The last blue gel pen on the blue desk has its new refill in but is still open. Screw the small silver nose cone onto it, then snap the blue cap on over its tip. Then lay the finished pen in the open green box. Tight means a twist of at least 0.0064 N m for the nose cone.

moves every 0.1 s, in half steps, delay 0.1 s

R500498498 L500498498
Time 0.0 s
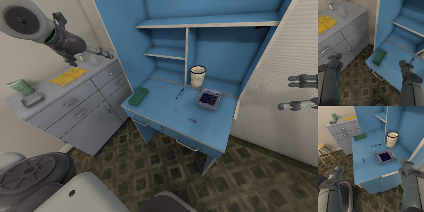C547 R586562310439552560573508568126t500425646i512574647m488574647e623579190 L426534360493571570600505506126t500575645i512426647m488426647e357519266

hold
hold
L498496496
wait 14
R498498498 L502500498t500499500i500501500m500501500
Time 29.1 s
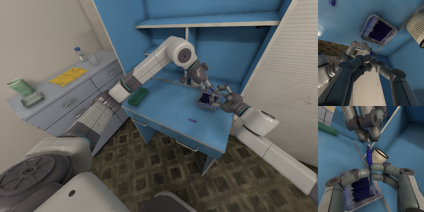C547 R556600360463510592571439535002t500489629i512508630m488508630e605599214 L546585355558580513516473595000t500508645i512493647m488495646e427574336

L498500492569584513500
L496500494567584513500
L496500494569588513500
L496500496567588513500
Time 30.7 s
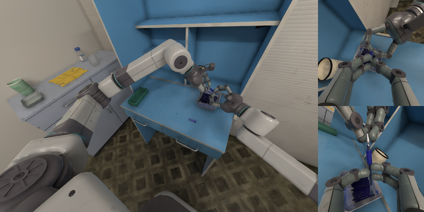C547 R556600360463510592571439535002t500489629i512508630m488508630e605599214 L544586356561578517465545418000t500508645i512493647m488495646e418563337

L502496502555568514500
L500496500542552510500
L500496498522528507500
hold
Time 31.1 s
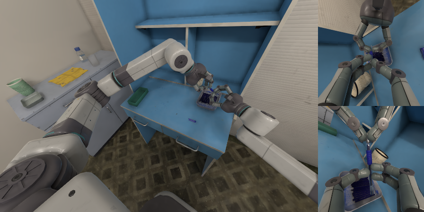C547 R557600360463510593571439535002t500489629i512508630m488508630e605599214 L545586357561578517432562460000t500508645i512493647m488495646e418562337

hold
L500498498500500500500
hold
Lt500498499i500503499
Lt500499500i500501500
Lt500501500i500499500m500499500
Lt500502500i500499500m500498500
Lt500502500i500498500m500497500
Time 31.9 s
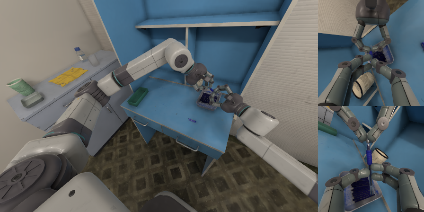C547 R557600360463510593571439535002t500489629i512508630m488508630e605599214 L545586357560578517430562465000t500509645i512492647m488495646e418562337

Lt500503500i500498500m500497500
Lt500506500i500493499m500494500
Lt500505500i500493499m500494501
Li500495499m500494501
Li500499500
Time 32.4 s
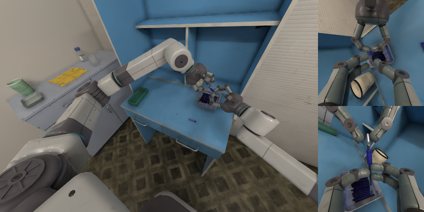C547 R556600360463510592571439535002t500489629i512508630m488508630e605599214 L545586357560578517430562465011t500515645i512485646m488488646e418562337

hold
hold
L500496498498498500500
L500498498484480495500
L498498496468458491500
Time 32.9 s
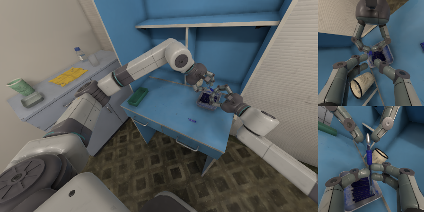C547 R557600360463510592571439535002t500489629i512508630m488508630e605599214 L545586357560578517431561462013t500515645i512485647m488486647e418562337

L498500494451436488500
L498500494441424485500e504506500
L498500494437420483500
L500500494437418483500
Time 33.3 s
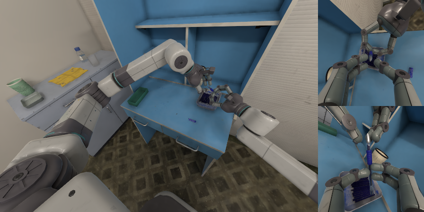C547 R556600360463510592571439535002t500489629i512508630m488508630e605599214 L544587356560578517469543415013t500515645i512485647m488486647e418563337

L502500492435416483500
L502498492435418483500
L502498492433416483500
L504498494435418483500
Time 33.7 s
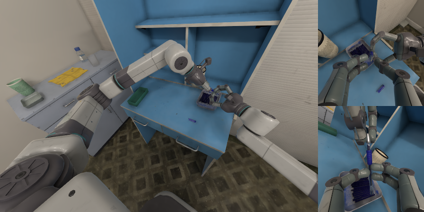C547 R556600360463510592571439535002t500489629i512508630m488508630e605599214 L544587355561578517532495405013t500515645i512485647m488486647e419566336

L504496494435418483500
L504496494435418483500
L504496494437418485500
L506496496435416485500
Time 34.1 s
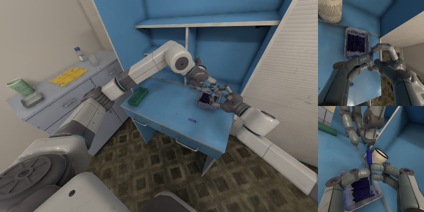C548 R558606360461510592571439537002t500489629i512508630m488508630e610605215 L547593354561578518576451457013t500515645i512485647m488486647e422575333

L506494496436418481500
L504494498436418481500
L504494500436416481500
L504494500436416481500
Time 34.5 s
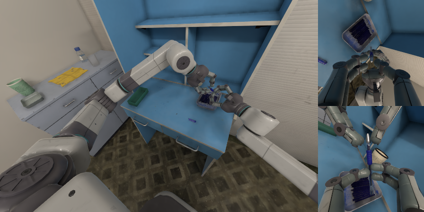C548 R558606360461510592571439537002t500489629i512508630m488508630e610605215 L548593354561578518570437534013t500515645i512485647m488486647e424578332

L504492500436418481500
L502494502436418483500e514510498
L502494502436416481500
L500494502436416481500
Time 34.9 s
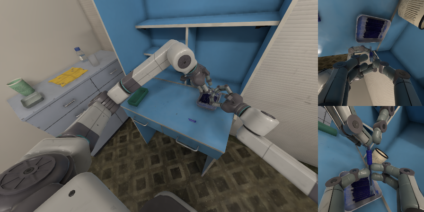C547 R557600360463510592571439535002t500489629i512508630m488508630e605599214 L547586355561577517523463590013t500515645i512485647m488486647e425575335

L500498502435418485500
L500496504435418483500
L498498502435416483500
L496498502435416483500
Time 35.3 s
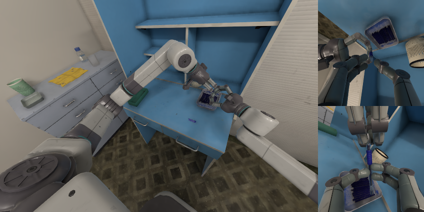C547 R557600360463510592571439535002t500489629i512508630m488508630e605599214 L547586356561577517460511591013t500515645i512485647m488486647e427579334

L496496502437418483500
L496498502439422485500
L496500500447434486500
L498500498460450490500
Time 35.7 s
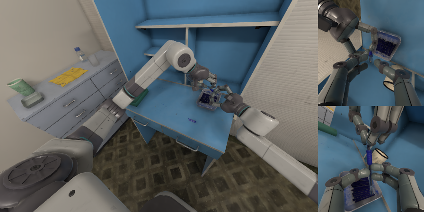C547 R557600360463510592571439535002t500489629i512508630m488508630e605599214 L546586357561578517423551539013t500515645i512485647m488486647e429584332

L498498498478472495500
L500496498494490498500
L500496498
hold
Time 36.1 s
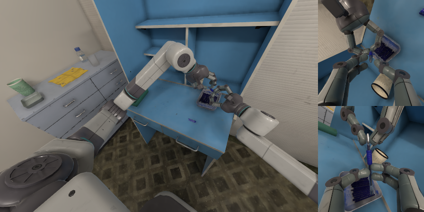C547 R557600360463510592571439535002t500489629i512508630m488508630e605599214 L546586357561578517420558517013t500515645i512485647m488486647e430586331

Lt500497500i500503500m500503500
L500496498t500495500i500505500m500505500
L500494500t500495500i500505500m500505500
Lt500495500i500505500m500505500
Lt500495500i500505500m500505500
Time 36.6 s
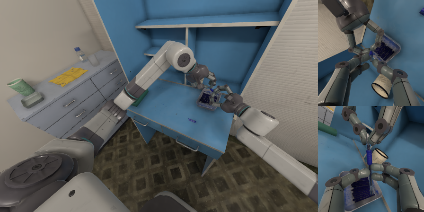C547 R557600360463510593571439535002t500489629i512508630m488508630e605599214 L546586358560578517420558517003t500510646i512490647m488491647e430586331

Lt500499500i500501500m500505500
Lt500497498i500503498m500501499
Li500504498m500500499
Lt500495498i500505498m500501499
Lt500496499
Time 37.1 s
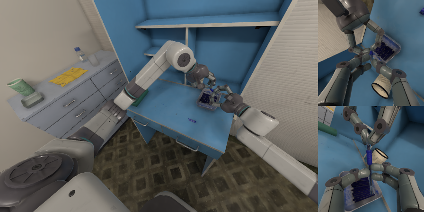C547 R557600360463510592571439535002t500489629i512508630m488508630e605599214 L546586358560578517420558517000t500509645i512490647m488494646e430586331

hold
hold
L502496496518522505500
L502496496536548510500
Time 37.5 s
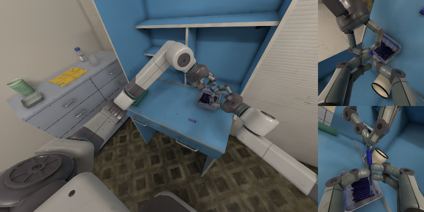C547 R557600360463510592571439535002t500489629i512508630m488508630e605599214 L546586358560578517421557520000t500508645i512490647m488495646e430586331

L504496496553570514500
L504496494563580515500
L502496492569586517500
L502496492569588517500
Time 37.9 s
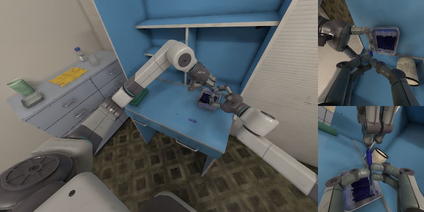C547 R557600360463510592571439535002t500489629i512508630m488508630e605599214 L547586357561577517449521584000t500508645i512490647m488495646e428580333

L502496492571590519500
L500498494569588519500
L500498492569588517500
L500500492571588517500
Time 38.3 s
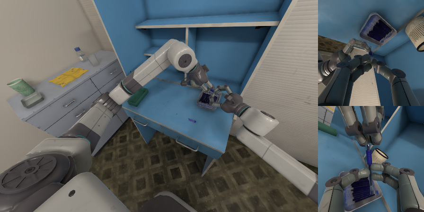C547 R557600360463510593571439535002t500489629i512508630m488508630e605599214 L547586356561578517506475597000t500508645i512490647m488495646e426577335

L496500492571588519500
L496500494571590519500
L496500496569588517500
L494502498569588519500
